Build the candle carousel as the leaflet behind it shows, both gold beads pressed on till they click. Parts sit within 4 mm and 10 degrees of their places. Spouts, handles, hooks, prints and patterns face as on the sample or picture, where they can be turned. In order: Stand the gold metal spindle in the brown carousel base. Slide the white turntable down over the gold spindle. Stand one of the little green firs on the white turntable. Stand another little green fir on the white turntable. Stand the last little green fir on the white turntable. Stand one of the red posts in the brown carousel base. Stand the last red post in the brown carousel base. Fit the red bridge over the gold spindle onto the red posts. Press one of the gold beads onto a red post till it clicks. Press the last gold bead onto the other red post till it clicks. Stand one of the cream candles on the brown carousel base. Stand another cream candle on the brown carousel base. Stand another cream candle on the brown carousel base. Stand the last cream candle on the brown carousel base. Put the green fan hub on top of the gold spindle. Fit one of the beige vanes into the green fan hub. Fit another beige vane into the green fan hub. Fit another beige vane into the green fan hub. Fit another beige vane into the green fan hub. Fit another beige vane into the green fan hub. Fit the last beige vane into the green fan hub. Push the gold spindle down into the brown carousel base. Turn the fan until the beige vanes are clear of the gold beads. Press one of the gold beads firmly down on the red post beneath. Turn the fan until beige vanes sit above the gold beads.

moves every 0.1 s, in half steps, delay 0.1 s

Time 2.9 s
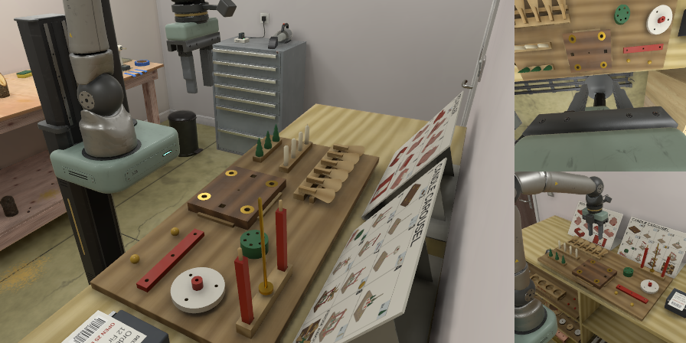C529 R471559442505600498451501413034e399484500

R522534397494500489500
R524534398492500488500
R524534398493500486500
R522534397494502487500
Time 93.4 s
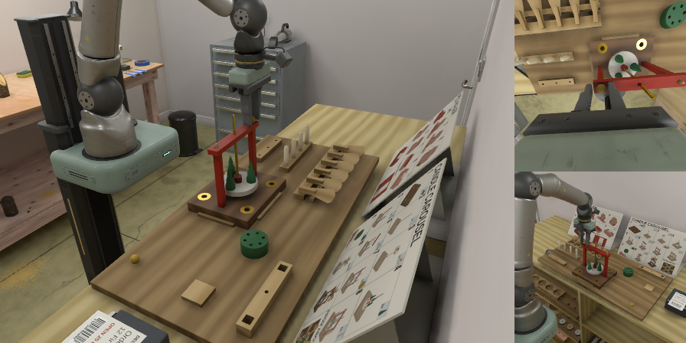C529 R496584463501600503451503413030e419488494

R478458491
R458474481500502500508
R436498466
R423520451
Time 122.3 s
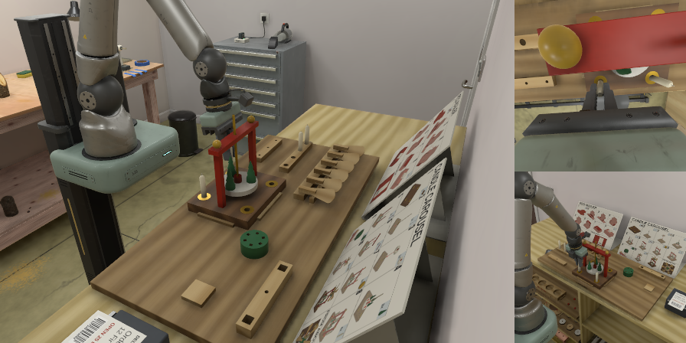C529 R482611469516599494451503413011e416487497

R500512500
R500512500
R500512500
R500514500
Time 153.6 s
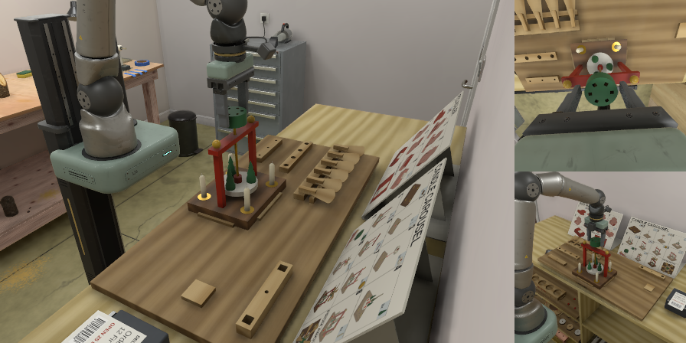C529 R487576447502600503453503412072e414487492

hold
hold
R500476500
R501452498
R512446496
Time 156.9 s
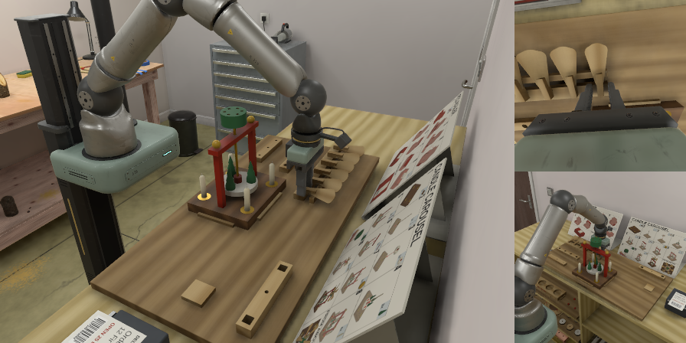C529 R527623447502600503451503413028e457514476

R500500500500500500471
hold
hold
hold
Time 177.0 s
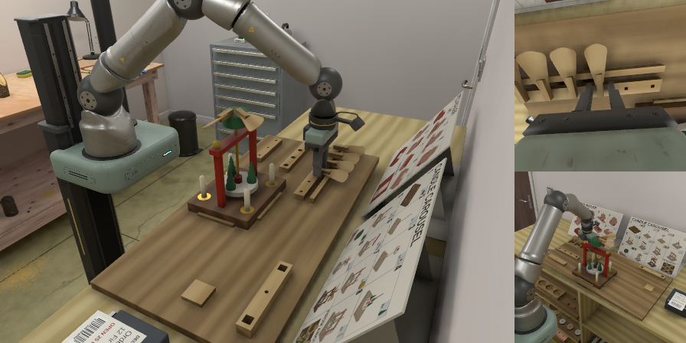C529 R540622470501600502450503413028e463517485

hold
hold
hold
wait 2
R498474499
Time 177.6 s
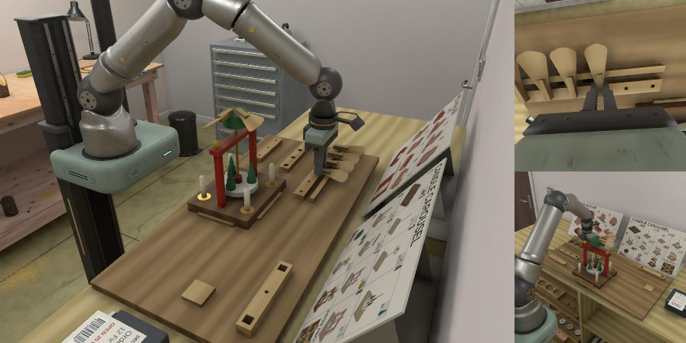C529 R540622470501600503450503413010e463517485

R496448499500504500500
R487430495498518499500
R480430492497530501500
R475436492499536502500
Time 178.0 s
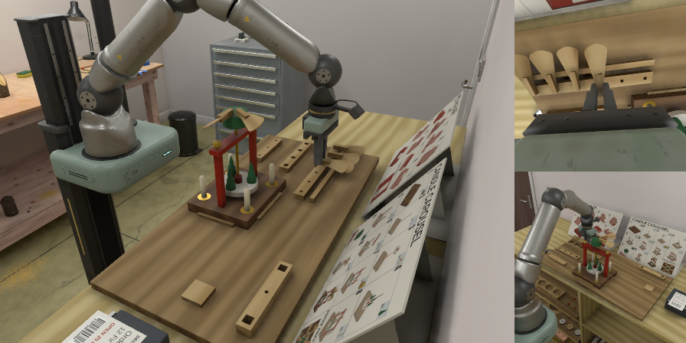C529 R538613469502600502445503416010e459513487

R473446491499538502500
R474452490499538502500
R473456491499538502500
R475458492499538502500
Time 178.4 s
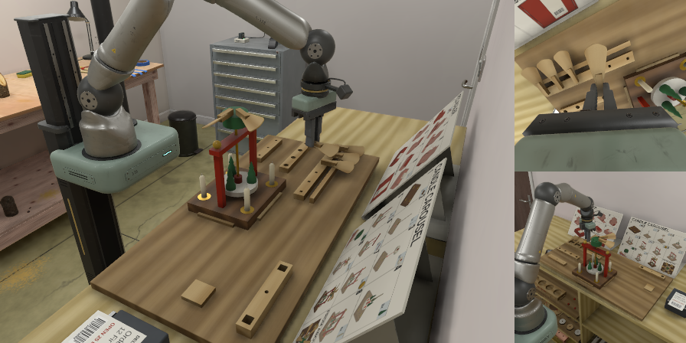C529 R533600467501600500424501435010e452506490

R473458491499536502500
R473458491499536502500
R473460491499538502500
R475462492499538502500
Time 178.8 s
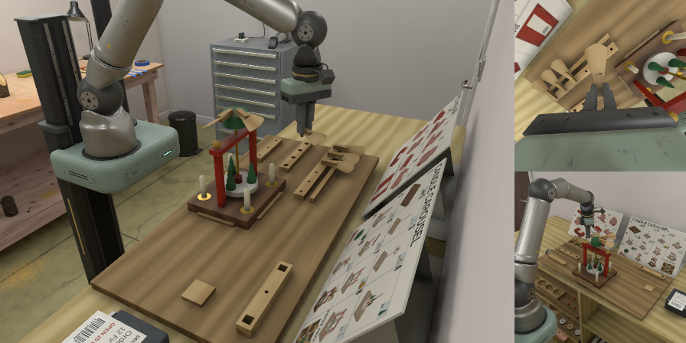C529 R528592465500600500410500456010e446501492

R475462492501538503500
R476462490502538501500
R475462492500538500500
R473464491499538502500
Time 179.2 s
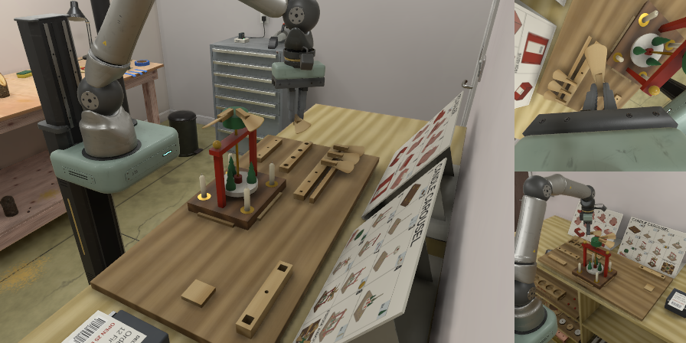C529 R521582463499600500401499487010e441497494

R473466491499536502500
R474466490501536503500
R473466491501538503500
R474468490499538502500
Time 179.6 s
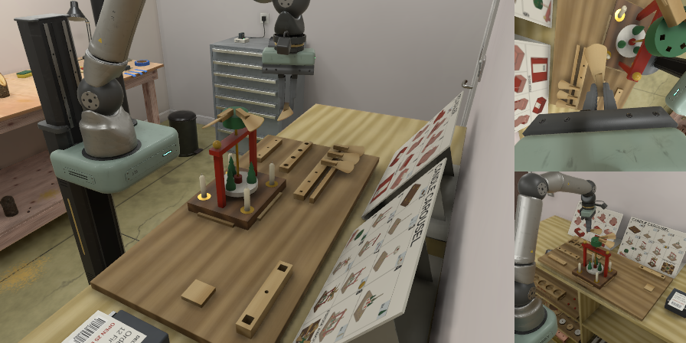C529 R515575461498600501401498516010e436494496

R471470491500538500500
R470472490502538501500
R472472489501538503500
R472474489501538503500
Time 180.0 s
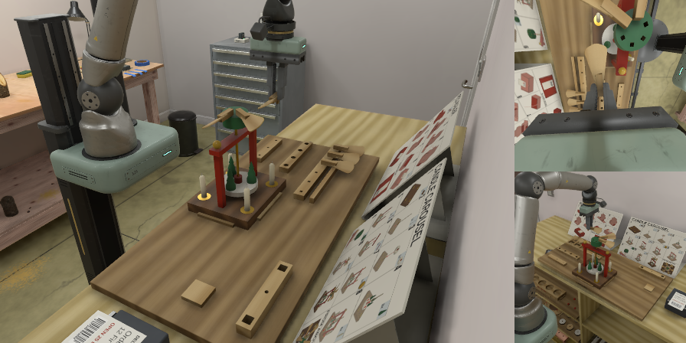C529 R509568459498600502410497544010e430492497

R470476488502536501500
R467480485500536500500
R467482485500538500500
R467486487502538501500
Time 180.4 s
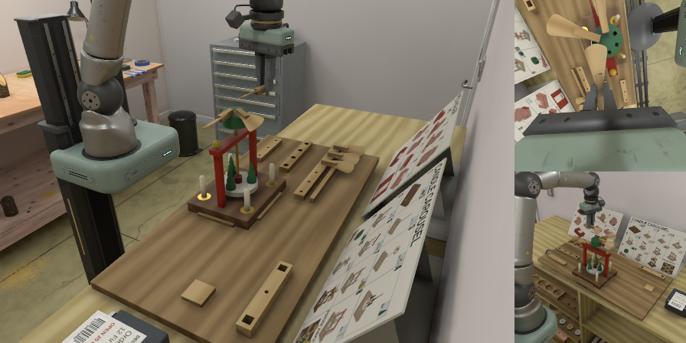C529 R503563456498600503426496568010e425490497

R466488484502538501500
R466490484501538503500
R464492483502538501500
R464494481502538501500
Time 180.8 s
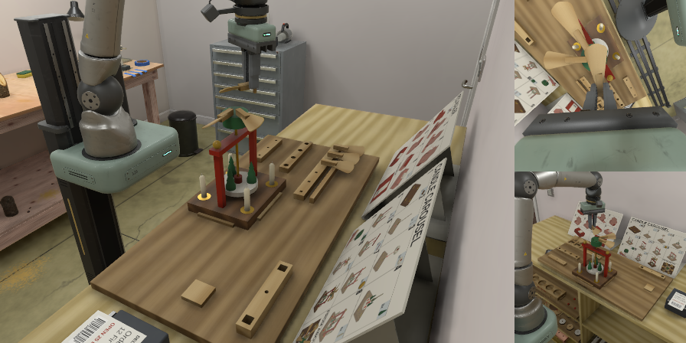C529 R495560453498600505449495586010e420488497

R464496481502538501500
R466498482502536501500
R464502483502536501500
R464508481503536499500
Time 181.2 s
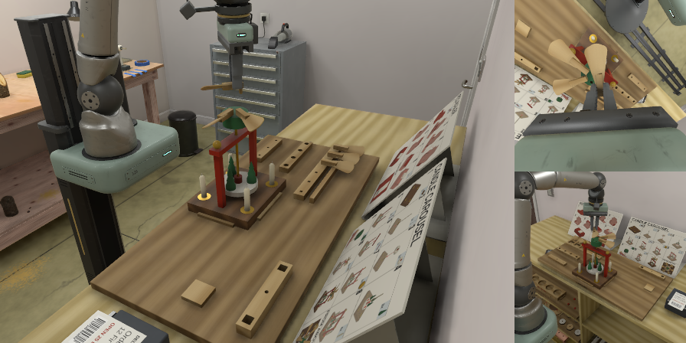C529 R487559449500600507476493597010e415487497

R467518485503534499500
R478528489500524500500
R490534494500512500500
R496526499500506500500
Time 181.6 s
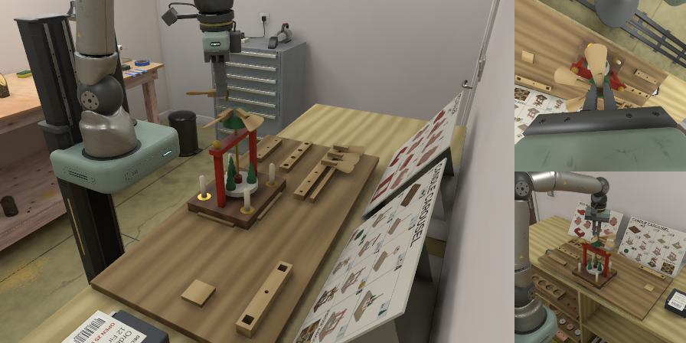C529 R481563446502600508500492600010e411486497

hold
hold
hold
hold
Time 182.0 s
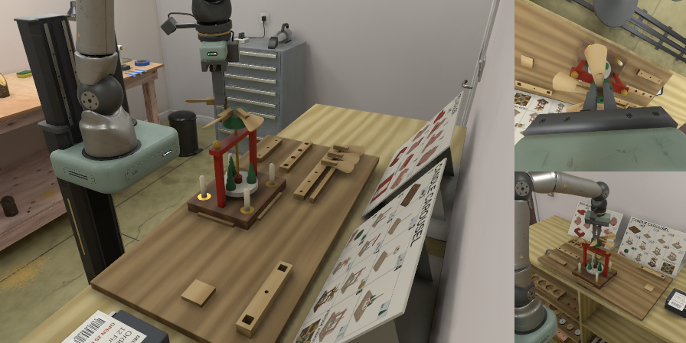C529 R480566446502600508502492600010e411486497

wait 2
R501502498499498502500
R503506499500498504500
R502510501500498504500
R500512500
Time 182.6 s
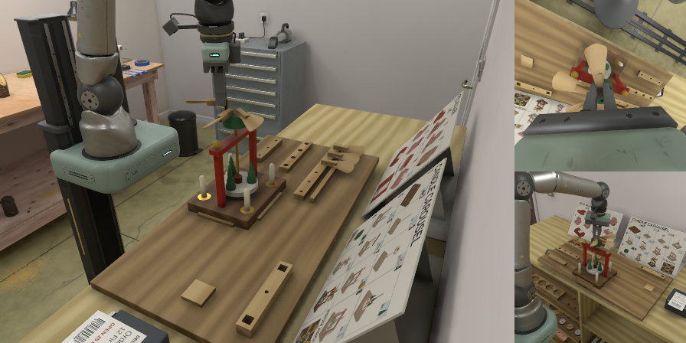C529 R480567445500600508501492600010e412486497

R500512500
R501510503
R499510504499500497500
R498512506498500495500
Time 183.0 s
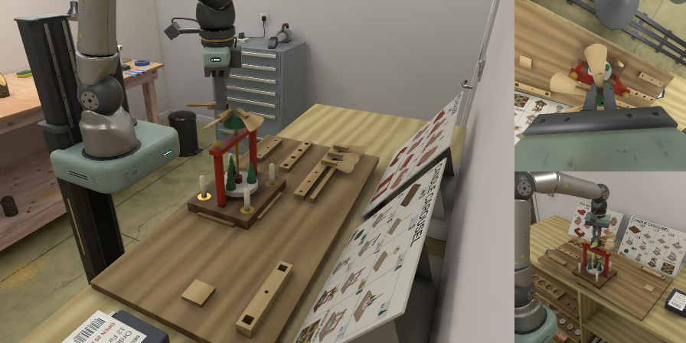C529 R480569446500600508501492600010e413486497

R498514506497500497500
R497514507497500497500
R497514507497500497500
R496512505497500497500
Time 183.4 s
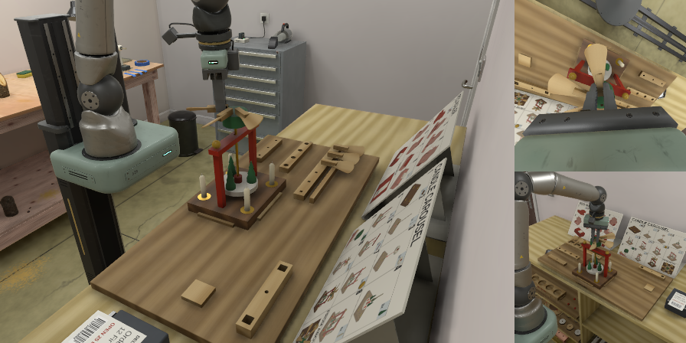C529 R480571447504600505501495600010e410486498

R499514504497500497500
R498516506497500497500
R498516506497500497500
hold
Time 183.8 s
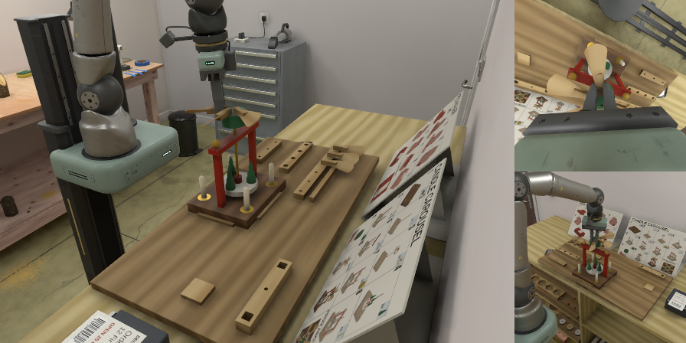C529 R479572448508600503501497600010e407485498

hold
R503504497500498515500
R504494495499496523500
R506494496500496515500
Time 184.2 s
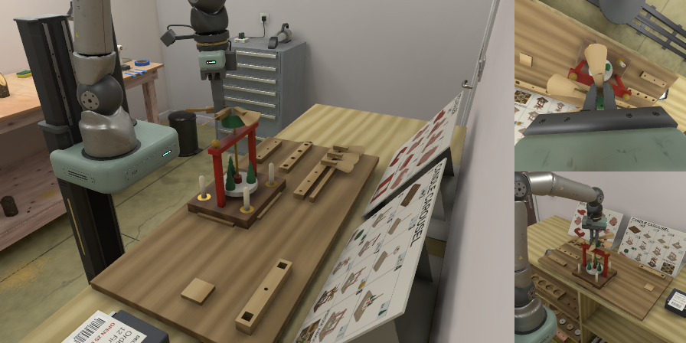C529 R480571447502600502500498600010e408485498

R499498497500498500510
R499500497500500496506
R500500500
hold
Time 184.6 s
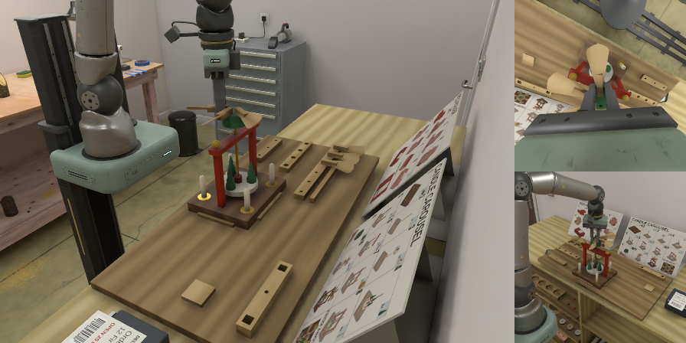C529 R480571447500600502499498600016e411486498

hold
hold
hold
R500476500
R502454501500496500500
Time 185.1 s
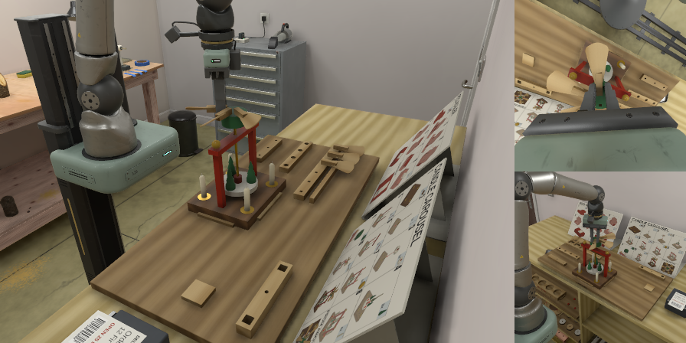C529 R480571447500600502499498600016e411486498

R510456506500486500500
R522472511500476500512
R529490514500468500500
R532504517500464500500
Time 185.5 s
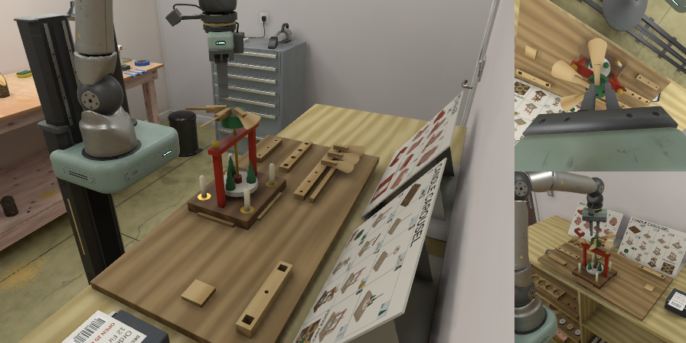C529 R482562448500600502489498599022e410486498

R534512518498462499500
R534514518498462499500
R534514516500462500500
R534518516500462500500
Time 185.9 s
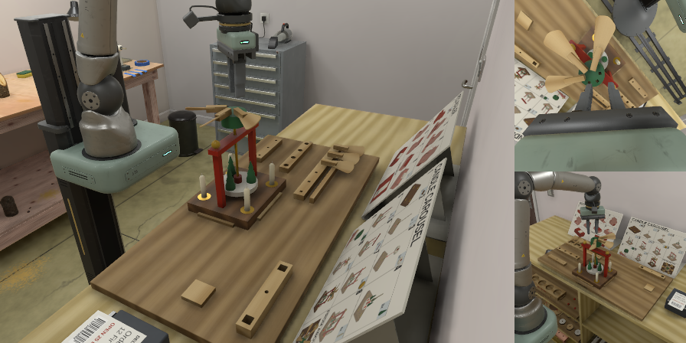C529 R488564452500600501464499593028e415486498

R534520516498462499500
R532520517498464499500
R534520518500464500500
R534520516500462500500
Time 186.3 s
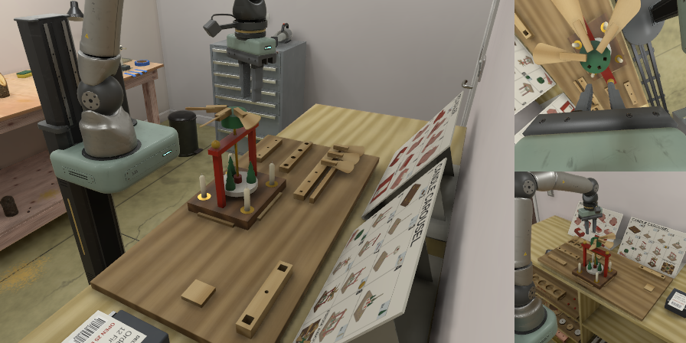C529 R497568456499600500437499577028e420488498

R533520515501462498500
R532522517501462498500
R533522515498462499500
R534524516498462499500e530510506
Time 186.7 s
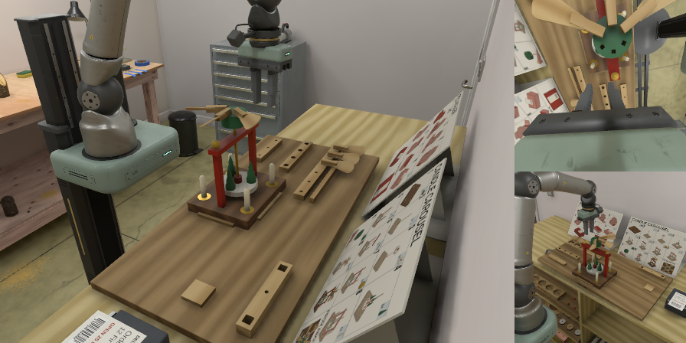C529 R503572459500600500419499559028e426490498

R534524518500462500500
R534524518500462500500
R533524515501464498500
R533524515501464498500
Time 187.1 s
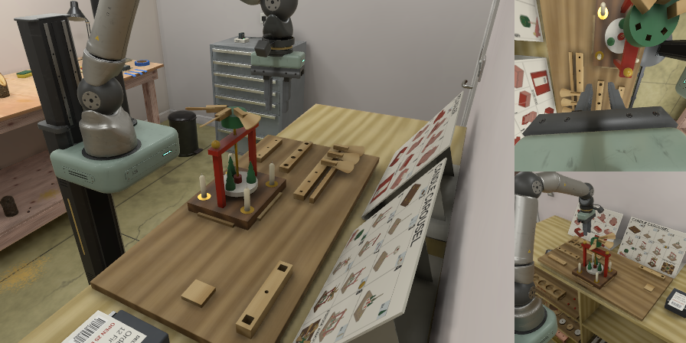C529 R511577463499600500406500533028e433492498

R532524517501462498500
R534524516500462500500
R534522516500462500500
R534524518501464498500
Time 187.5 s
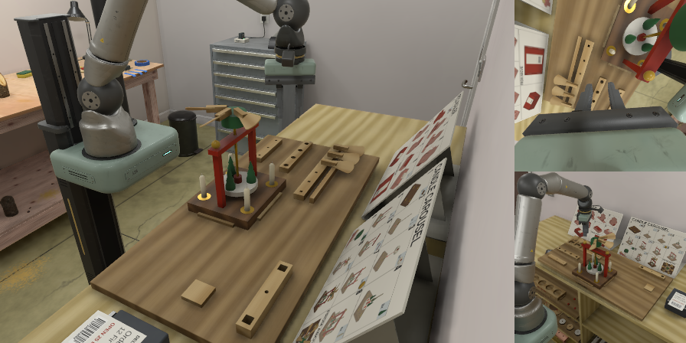C529 R519583467500600500400500501028e439496497

R532524517501464498500
R532526517500462500500
R534526516498462499500
R533526515499462497500
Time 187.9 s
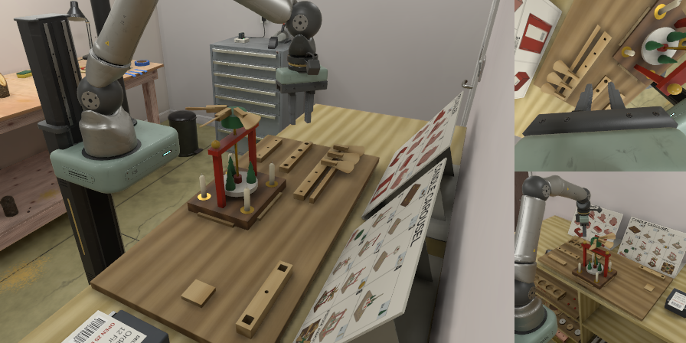C529 R525588470501600500403501476028e445499496

R533526515501462498500
R534528518502462501500
R534528518500464500500
R532530517501464498500
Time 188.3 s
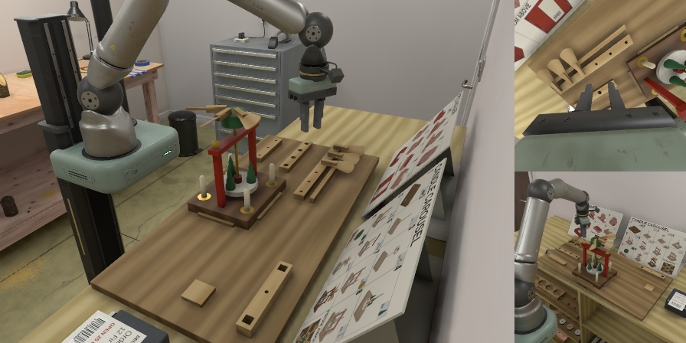C529 R534594474501600501416501446028e451504494

R532532517501462498500
R534534516501462498500
R534540518501464498500
R531548515501466498500
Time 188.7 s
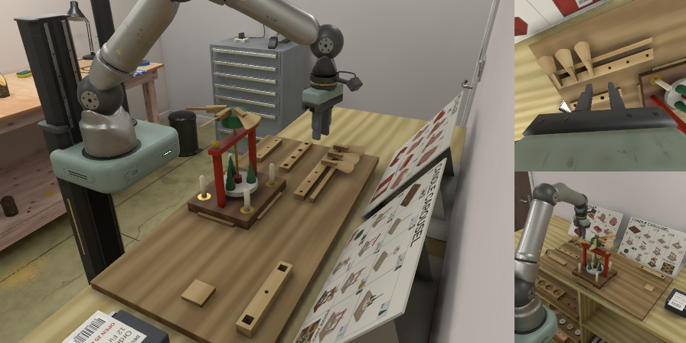C529 R541601478502600502435502424028e457510493

R521552513500476500500
R510548506500488500500
R505528504
R500510500
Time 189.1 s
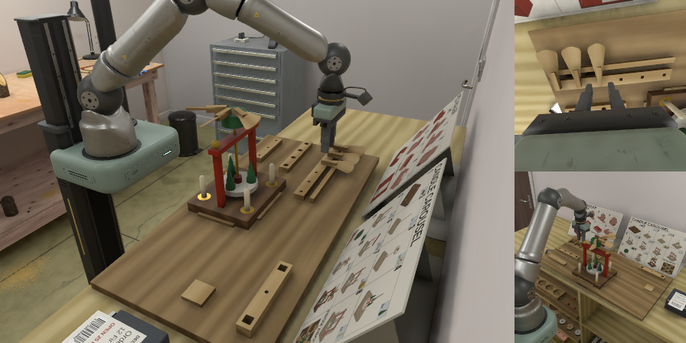C529 R546612480501600502450503414028e463516492

hold
hold
hold
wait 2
R499518502
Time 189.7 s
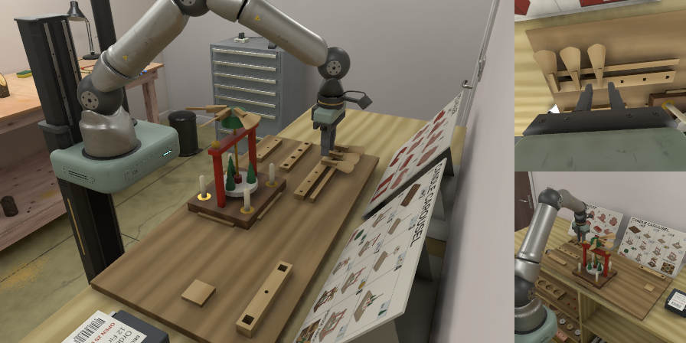C529 R546613480502600502450503414028e464516492

R499536502
R501540503
R501532503
R500518500
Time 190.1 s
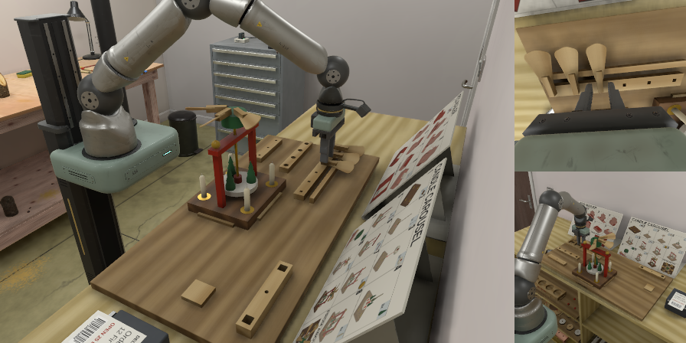C529 R546619481502600502450503414028e466519491

R500508500
hold
R500500500500500500472
hold
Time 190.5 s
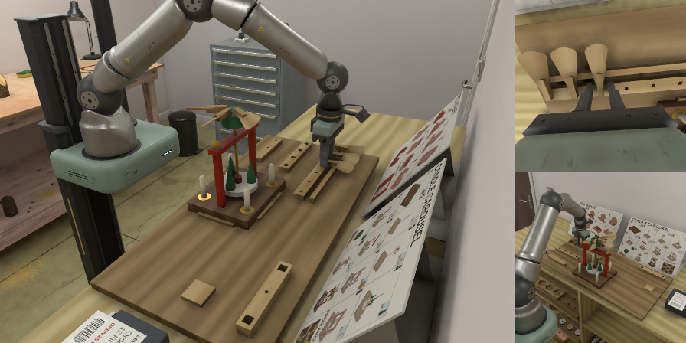C529 R546622481502600502450503414028e466520491

hold
hold
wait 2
R500478500
R495454496500498500500
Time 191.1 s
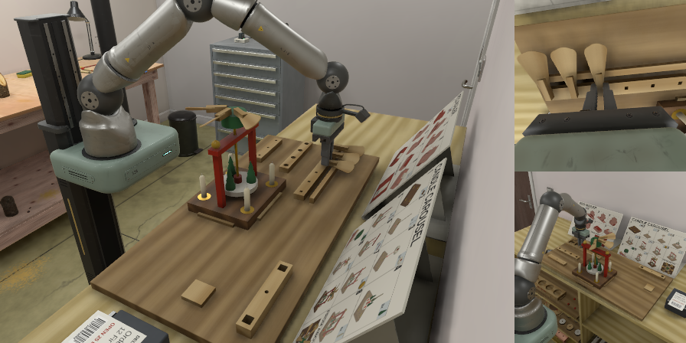C529 R546622481502600502450503414010e466520491

R481430488500496500500
R468418478500492500500
R453418468500488500500
R442424462501484498500
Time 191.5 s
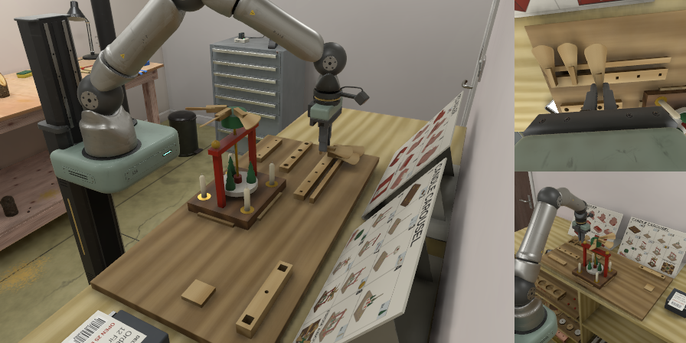C529 R542608478502600502453503412010e460512491

R439428458501484498500
R437428457500484500500
R437432459500484500500
R435434459498482499500
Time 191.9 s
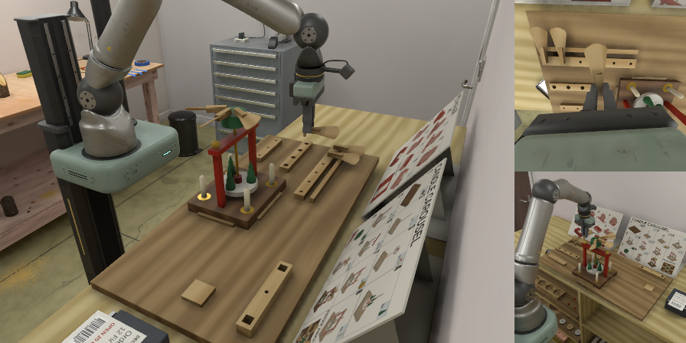C529 R529592469503600503464504407010e445501488

R434434456498482499500
R434434454500482500500
R434434456500484500500
R434436456501484498500
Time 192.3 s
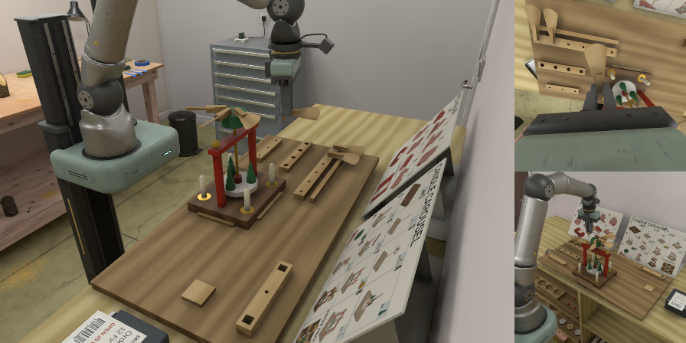C529 R516579461504600502475503403010e431493488

R432438455501482498500
R433444453500482500500
R442464462498484499500
R456486471500488500500
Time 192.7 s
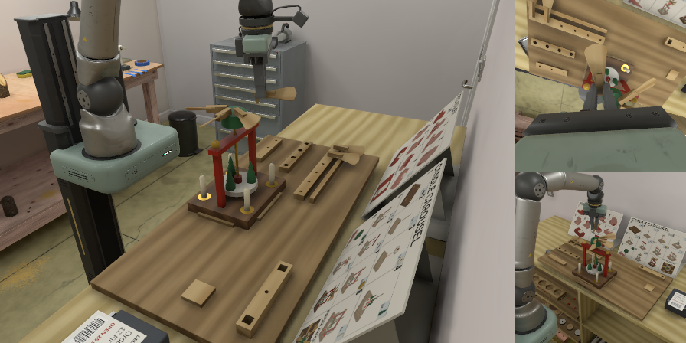C529 R500563450505600503490504401010e418488490

R474510483500492500500
R490526492
R496522499
hold
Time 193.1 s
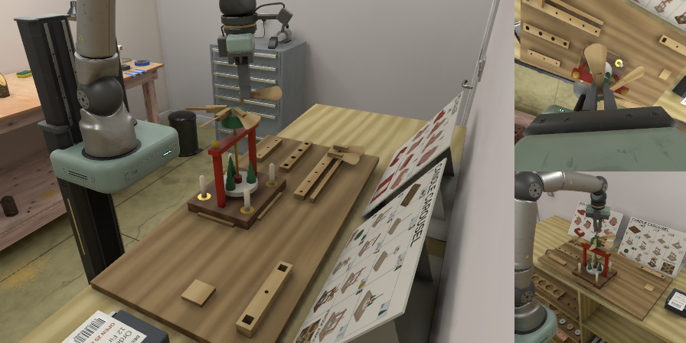C529 R493563446505600503496504400010e415487491

R500500500
hold
hold
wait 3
R500502500502500501500
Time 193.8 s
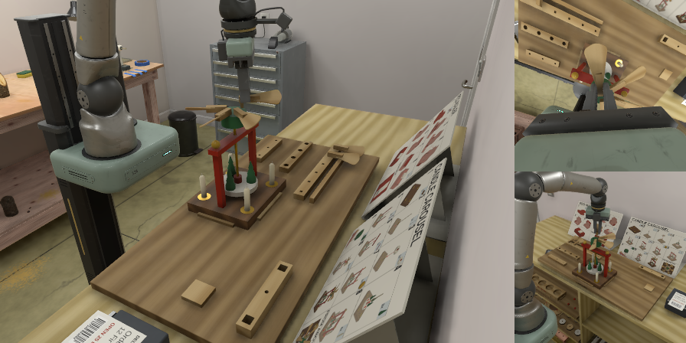C529 R493565446505600503496503400010e415487491

R501506498506500502500
R501510498505500504500
R501512498
R499512502
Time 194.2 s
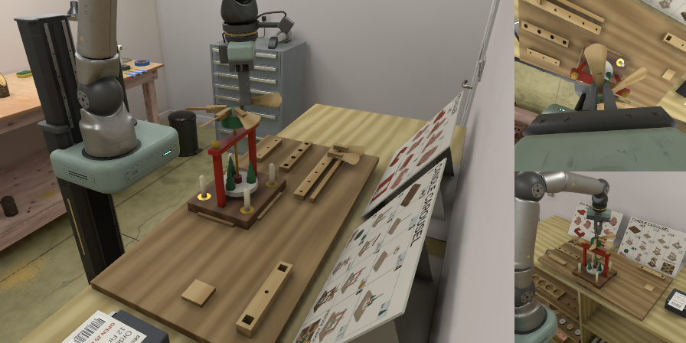C529 R493567446503600506496506400010e416488489

R499512502
R501510503499500504500
R500512504500500506500
R500512504500500506500
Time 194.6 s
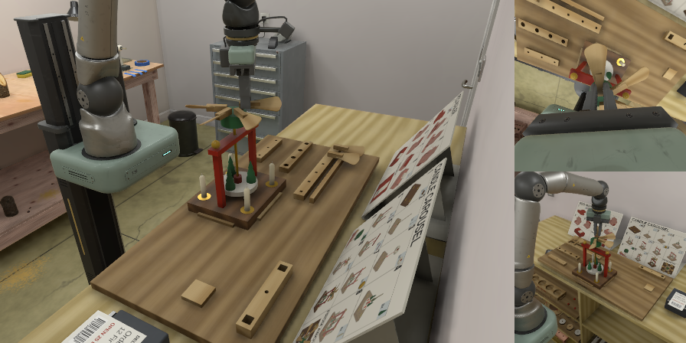C529 R493569446501600505496505400010e417488489

R500512504498500506500
R502514505498500506500
R501514507498500506500
R500514504498500506500
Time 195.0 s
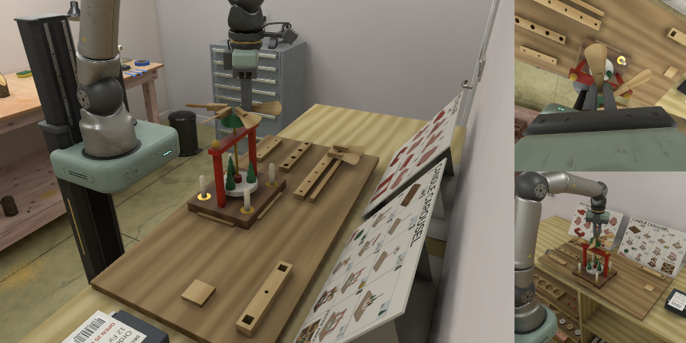C529 R493571447497600504496504400010e419489488

R500514504498500506500
R501514503
R499512502
hold
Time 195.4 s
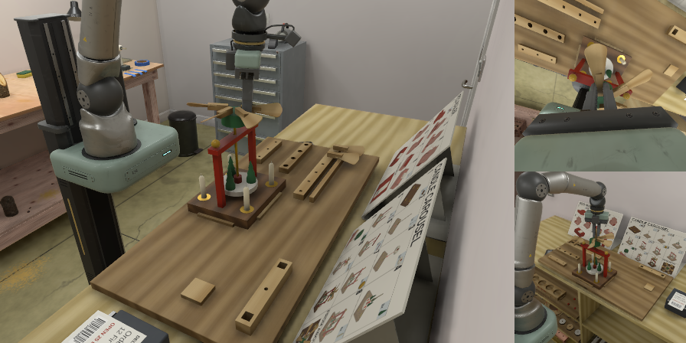C529 R494571448495600503496502400010e421489488

hold
R497502501500494489500
R497492501499490480500
R497492501
R502496501500498500500
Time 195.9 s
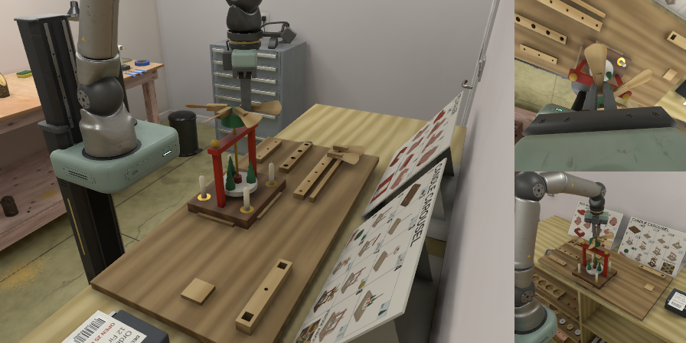C529 R493571448502600503499503400010e417488490

R503500499500498504500
R501500496499498502510
R501500496500500500506
R501500498
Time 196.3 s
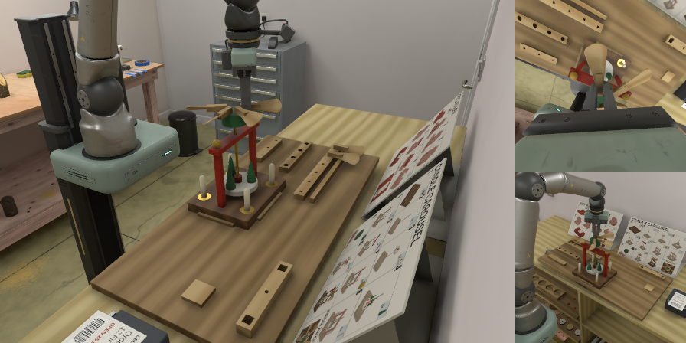C529 R493570448501600502501502400016e417488490

hold
hold
hold
R500476500
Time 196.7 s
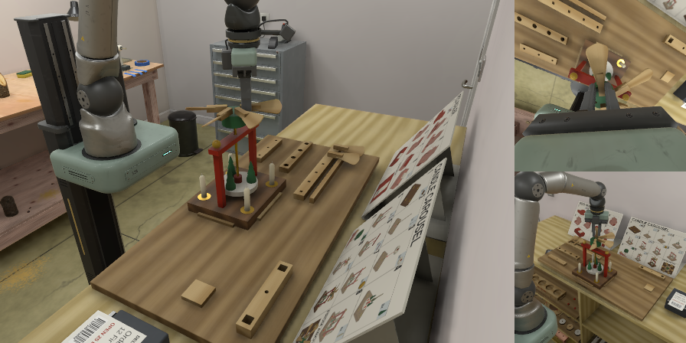C529 R494570447501600503501503400016e417488490

R503454503
R515452517500504500500
R531464534500510500512
R554486552500514500500
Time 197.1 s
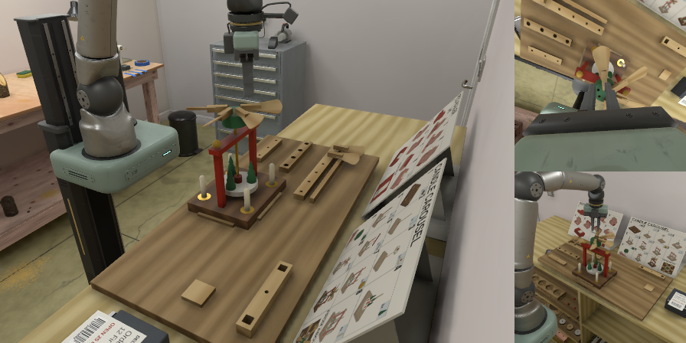C529 R496562450502600503498503400019e416488491

R571512565500518500500
R577534566501520503500
R576546563502520501500
R574556556500520500500
